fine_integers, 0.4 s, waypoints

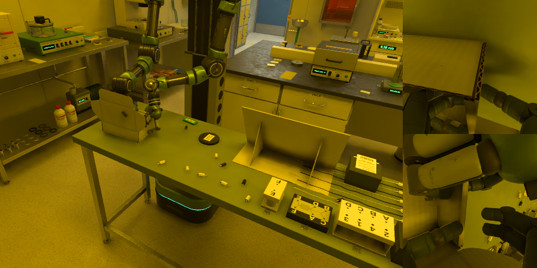R 509 12 919, -21 62 -75, -28 70 66, 23, tips 0 -17 121, 12 23 131, -12 23 130. L 476 -17 874, 45 -19 -87, -4 97 -23, 6, tips 0 20 130, 12 -4 127, -12 -3 126. Base. Camera 1392 811 1608, -75 -41 -52, -50 87 4
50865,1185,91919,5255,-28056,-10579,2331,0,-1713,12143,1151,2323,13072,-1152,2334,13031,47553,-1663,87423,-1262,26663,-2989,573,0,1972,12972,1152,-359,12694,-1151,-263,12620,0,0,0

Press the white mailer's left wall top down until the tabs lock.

50388,1380,91049,5094,-27689,-10748,5259,0,-5021,13360,1152,2338,13024,-1152,2365,13043,47613,-2053,87110,-1277,26671,-3050,34,0,1205,12762,1151,-118,12511,-1151,322,12145,-4,0,-2
